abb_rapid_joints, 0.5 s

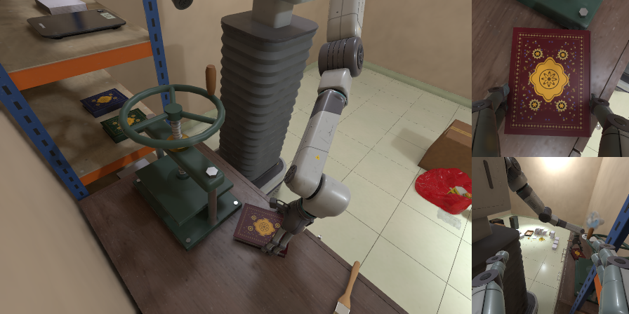R joints 14 35 -5 123 118 -89 30, 376 -108 495, -27 93 -23, 94 31 13, 126, tips 0 -75 146, 12 74 147, -12 74 147. L joints 27 28 -1 41 48 -70 -1, 506 542 25, 17 -30 -94, -89 -45 -2, 113, tips 0 65 146, 12 -66 147, -12 -65 147. Torso joints 431. Camera 838 662 659, -52 -47 -72, -72 69 7
T_ROB_R: MoveAbsJ [13.7,35.0,-4.6,123.4,118.1,-89.2,30.4], vmax, fine, tool0;
T_ROB_R: g_MoveTo 126.1;
T_ROB_R: Set_thumb [0.0,-74.9,145.6];
T_ROB_R: Set_index [11.5,73.6,146.7];
T_ROB_R: Set_middle [-11.5,73.6,146.7];
T_ROB_L: MoveAbsJ [27.2,28.2,-1.4,40.9,48.1,-70.4,-1.3], vmax, fine, tool0;
T_ROB_L: g_MoveTo 113.0;
T_ROB_L: Set_thumb [0.0,64.7,146.4];
T_ROB_L: Set_index [11.5,-66.2,147.3];
T_ROB_L: Set_middle [-11.5,-64.6,147.3];
Set_torso [431.1];

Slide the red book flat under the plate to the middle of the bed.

T_ROB_R: MoveAbsJ [13.7,35.0,-4.5,123.3,118.2,-89.2,30.3], vmax, fine, tool0;
T_ROB_L: MoveAbsJ [10.4,24.1,7.8,72.0,39.5,-74.6,27.7], vmax, fine, tool0;
T_ROB_L: g_MoveTo 97.9;
T_ROB_L: Set_thumb [0.0,29.0,147.1];
T_ROB_L: Set_index [11.5,-40.2,150.8];
T_ROB_L: Set_middle [-11.5,-39.9,150.8];
